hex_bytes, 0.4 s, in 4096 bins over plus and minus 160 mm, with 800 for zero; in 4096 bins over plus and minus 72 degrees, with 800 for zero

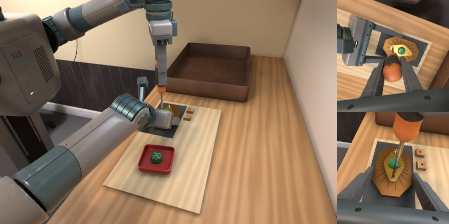R -28 427 560, 25 63 74, 95 0 -32, 88. L -26 270 555, 0 100 1, -16 -1 99, 33. Base. Camera 1256, -1 58 81, 100 2 0

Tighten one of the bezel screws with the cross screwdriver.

8008008008008008006547F48097758087FC7F3FFF800800800
